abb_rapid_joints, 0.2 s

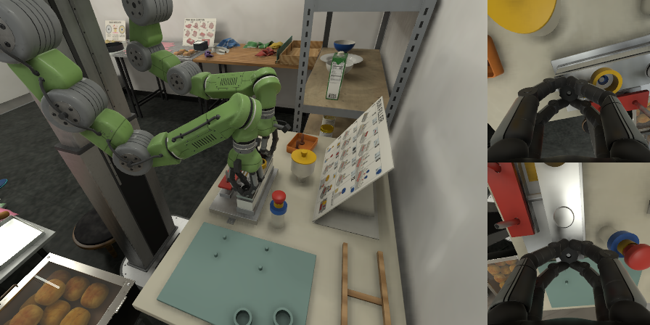R joints -21 14 7 95 110 159 138, 480 -44 118, 0 -1 -100, 99 -10 0, 0, tips 20 -6 146, 18 7 145, -18 7 146, -18 -6 145. L joints -7 -23 79 45 136 124 -143, 479 153 117, 0 0 -100, -27 -96 0, 0, tips 20 3 144, 18 -10 146, -18 -5 145, -18 9 145. Torso joints 787. Camera 682 -530 633, -31 72 -62, 93 35 -5
T_ROB_R: MoveAbsJ [-21.3,14.5,7.2,94.8,110.3,158.7,137.6], vmax, fine, tool0;
T_ROB_R: g_MoveTo 0.0;
T_ROB_R: Set_thumb [19.6,-6.3,145.8];
T_ROB_R: Set_index [18.4,7.5,145.0];
T_ROB_R: Set_middle [-18.4,7.1,146.1];
T_ROB_R: Set_ring [-18.4,-6.4,144.6];
T_ROB_L: MoveAbsJ [-6.6,-23.5,78.6,45.0,136.3,124.3,-142.8], vmax, fine, tool0;
T_ROB_L: g_MoveTo 0.0;
T_ROB_L: Set_thumb [20.5,2.8,143.6];
T_ROB_L: Set_index [18.4,-9.6,145.7];
T_ROB_L: Set_middle [-18.4,-5.3,144.6];
T_ROB_L: Set_ring [-18.4,9.0,145.3];
Set_torso [787.2];

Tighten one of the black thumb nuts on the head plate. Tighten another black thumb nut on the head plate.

T_ROB_R: MoveAbsJ [-21.4,14.4,7.5,94.9,109.8,159.4,137.5], vmax, fine, tool0;
T_ROB_R: Set_thumb [18.6,-14.3,145.3];
T_ROB_R: Set_index [18.4,13.5,144.0];
T_ROB_R: Set_middle [-18.4,10.6,144.1];
T_ROB_R: Set_ring [-18.4,-13.4,144.6];
T_ROB_L: MoveAbsJ [-6.7,-23.7,78.8,45.1,136.2,124.4,-143.1], vmax, fine, tool0;
T_ROB_L: g_MoveTo 4.7;
T_ROB_L: Set_thumb [19.5,24.9,148.1];
T_ROB_L: Set_index [18.4,-21.1,147.2];
T_ROB_L: Set_middle [-18.4,-22.3,147.1];
T_ROB_L: Set_ring [-18.4,22.0,146.8];
